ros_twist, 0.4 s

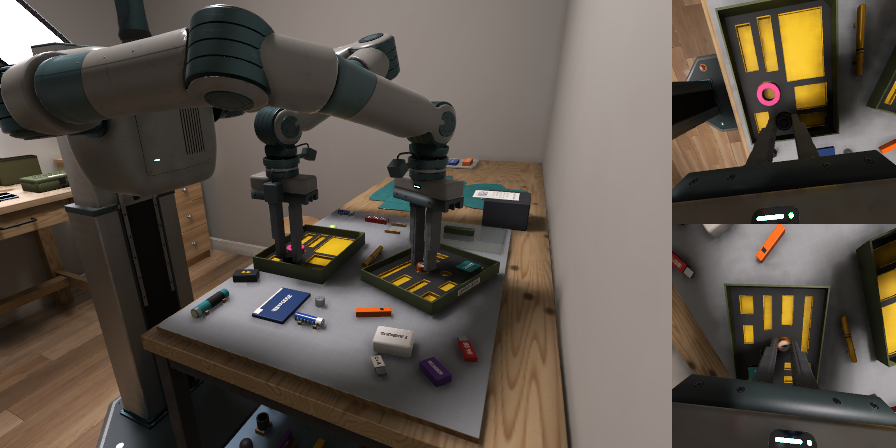R 687 50 864, 0 0 -100, -86 51 0, 22. L 421 -18 864, 0 0 -100, 100 0 0, 29. Base. Camera 838 -605 1180, -43 84 -34, 89 45 -4

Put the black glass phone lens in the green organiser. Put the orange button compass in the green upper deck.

right_twist: {linear: {x: -0.001, y: 0.000, z: -0.011}, angular: {x: 0.00, y: 0.00, z: 0.00}}
right_gripper: {position: 0.032}
left_twist: {linear: {x: 0.001, y: 0.002, z: -0.014}, angular: {x: 0.00, y: 0.00, z: 0.00}}
left_gripper: {position: 0.039}
cmd_vel: {linear: {x: 0.000, y: 0.000}, angular: {z: 0.000}}
